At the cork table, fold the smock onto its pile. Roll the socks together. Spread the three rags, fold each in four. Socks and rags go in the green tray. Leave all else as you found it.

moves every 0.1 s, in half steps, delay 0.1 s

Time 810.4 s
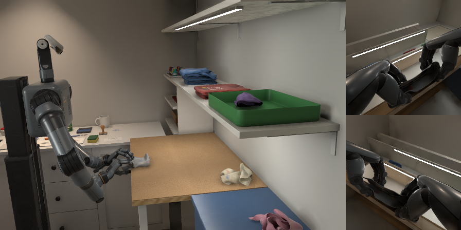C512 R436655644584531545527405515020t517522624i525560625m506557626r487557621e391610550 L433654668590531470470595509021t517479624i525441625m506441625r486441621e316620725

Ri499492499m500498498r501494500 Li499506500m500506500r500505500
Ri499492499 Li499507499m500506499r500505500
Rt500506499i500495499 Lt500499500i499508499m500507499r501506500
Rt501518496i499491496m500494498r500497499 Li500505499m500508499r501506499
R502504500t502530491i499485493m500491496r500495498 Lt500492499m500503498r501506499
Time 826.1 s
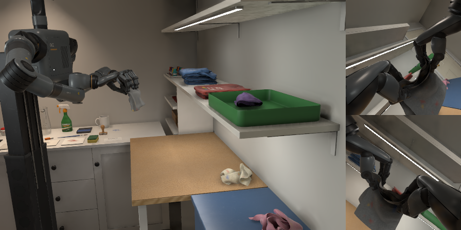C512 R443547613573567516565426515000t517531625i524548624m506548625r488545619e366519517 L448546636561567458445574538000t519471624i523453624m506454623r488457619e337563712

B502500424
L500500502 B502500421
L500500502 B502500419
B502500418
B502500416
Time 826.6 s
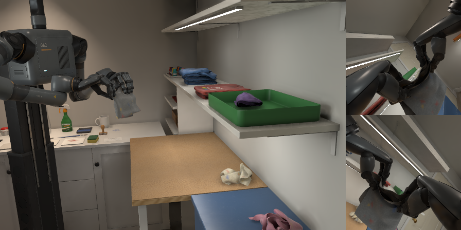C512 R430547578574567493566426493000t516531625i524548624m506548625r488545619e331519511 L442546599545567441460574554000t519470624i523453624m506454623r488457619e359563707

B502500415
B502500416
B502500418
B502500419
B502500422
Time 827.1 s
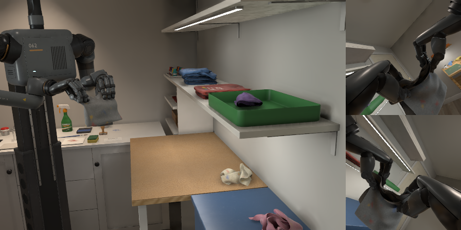C512 R407547550568567470561426473000t516531625i524548624m506548625r488545619e292519518 L425547566524567430479574564000t519470624i523453624m506454623r488457619e380563695

B502500425
B502500429
B502500433
B502500438
B501500444
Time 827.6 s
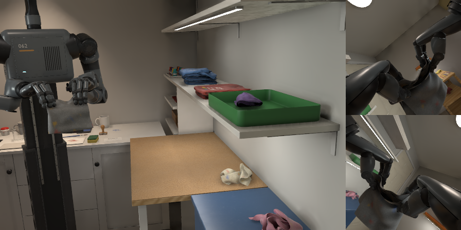C512 R381547533557567453551426457000t516532625i524548624m506548625r488545619e261519533 L403546543504567426497574567000t519470624i523453624m506454624r488457619e394563679

B501500451
B501500457
B501500463
R500502498 B501500469
B501500477
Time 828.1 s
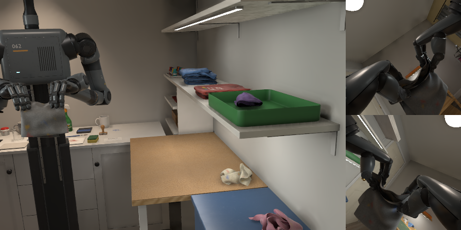C512 R363547526548567443543426449000t516532625i524548624m506548625r488545619e243519548 L386546532491567426508574567000t519470624i523453624m506454624r488457619e401563667

R498500498500500500500 L506502502 B501500485
R498500498 B500500492
B503500498
B513500501
B528500501
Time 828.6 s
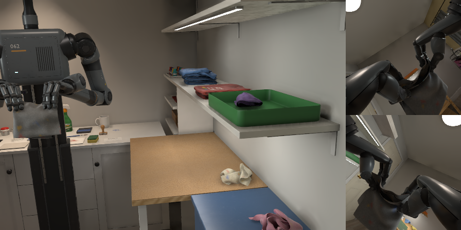C512 R359546524547567442541425448000t516532625i524548624m506548625r488545619e239519552 L382546530488567427511574566000t519470624i523453624m506454624r488457619e403563663

B541500500
R503510480 B551500500
B557500500
B558500500
B557500500
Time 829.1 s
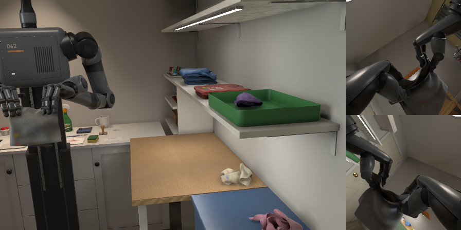C512 R368547498547567442541426447000t516532625i524548624m506548625r488545619e246519530 L390547504489567427511574567000t519470624i523453624m506454624r488457619e410563641

B552500501
B543500501
B530500500
B517500500
B506500502
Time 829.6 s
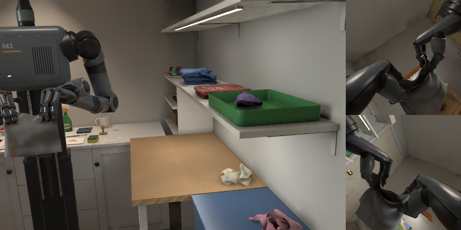C512 R375548476547567443542426447000t516532625i524548624m506548625r488545619e254519505 L398547481489568427510574567000t519470624i523453624m506454624r488457619e418563617

L499494514 B501500508
R493496510 B501500518
B504500528
R503504490 B506500537
B507500544
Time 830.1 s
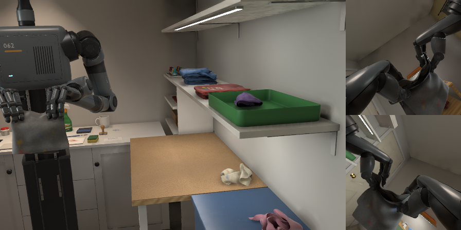C512 R379546478550566444544425450000t516532625i524548624m506548625r488545619e259519499 L402546485492567426508574567000t519470624i523453624m506454624r488457619e417563618

L508504497 B508500551
R498500502 B510500557
B511500563
B511501568
L506502500 B512501573
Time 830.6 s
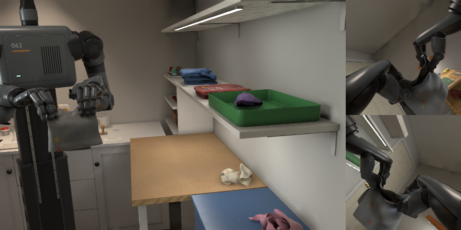C512 R404547481560567455553425459000t516532625i524548624m506548625r488545619e281519478 L424546492507567426494574567000t519470624i524453624m506454624r488457619e412563626

B513501577
R500502496 B513501579
L504500504500498498500 B513501581
B514501582
R498500500 B514501581
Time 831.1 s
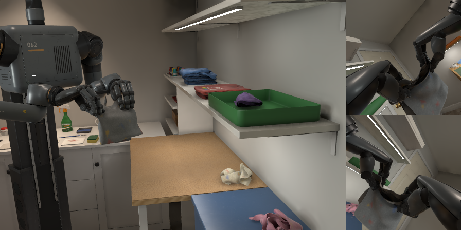C512 R439547497571567477563426478000t516532625i524548624m506548625r488545619e319519457 L455546514531567433473574562000t519470624i524453624m506454624r488457619e401562637

B514501579
L502502500500500500500 B513501578
B512501574
B512501570
B511501564
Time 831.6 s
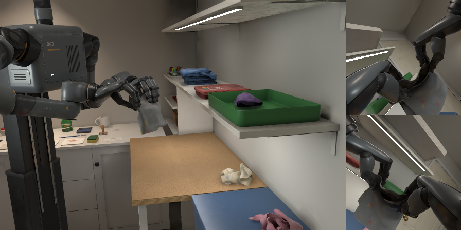C512 R466547521574567498567426498000t516532625i524548624m506548625r488545619e363519447 L476547542549567445456574551000t519470624i523453624m506454624r488457619e388563643

B510501558
R498502496 B508501551
B507501544
B506500536
B505500528
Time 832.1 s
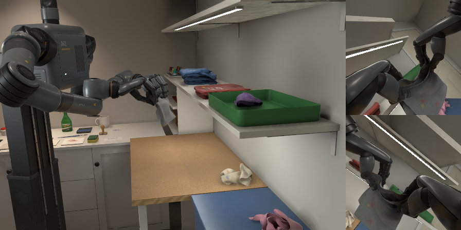C512 R479547541573567513566426511000t517532625i524548624m506548625r488545619e395519448 L484547564559567455447574541000t519470624i524453624m506454624r488457619e377563645

R498500494 L500500500 B503500519
B502500511
B504500503
R498502494 B514500500
B526500499
